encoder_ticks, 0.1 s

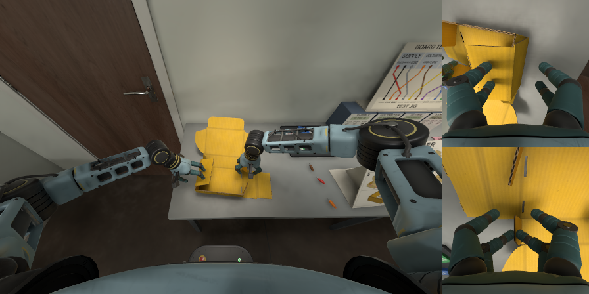R joints 85 29 -117 92 77 -60 -15, 475 -122 839, 9 -2 -100, 10 99 -1, 48, tips 19 -32 131, 19 32 131, -19 7 125, -19 -7 125. L joints 49 51 -76 105 73 -57 -41, 436 121 851, 8 -41 -91, 2 91 -41, 74, tips 19 45 131, 19 -45 131, -19 -45 131, -19 44 131. Torso joints 758. Base. Head 0 52. Camera 129 1 1451, 61 0 -79, 0 -100 0
3011,2384,719,3100,2927,1370,1874,48,19,-32,131,19,32,131,-19,7,125,-19,-7,125,2606,2634,1184,3244,2881,1404,1578,74,19,45,131,19,-45,131,-19,-45,131,-19,44,131,758,0,0,2048,2049,2639

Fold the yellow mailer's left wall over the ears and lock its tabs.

3006,2382,716,3107,2924,1369,1884,49,19,-33,131,19,33,131,-19,-3,119,-19,3,119,2606,2632,1183,3244,2877,1403,1580,72,19,45,131,19,-43,131,-19,-45,131,-19,45,131,758,0,0,2048,2050,2639
